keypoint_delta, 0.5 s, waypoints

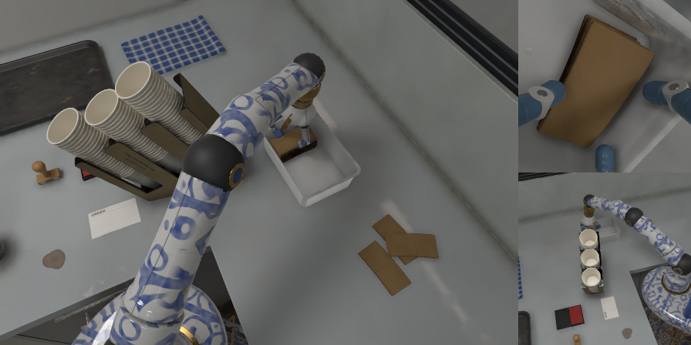R 73 763 593, -6 99 13, -44 -15 88, 73, tips 0 -45 147, 38 22 147, -39 22 147. Base. Camera 831, -2 86 52, 100 3 0

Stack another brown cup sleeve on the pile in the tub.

R502469496504500492500501501t500499500i502501500m499501500 B500500500
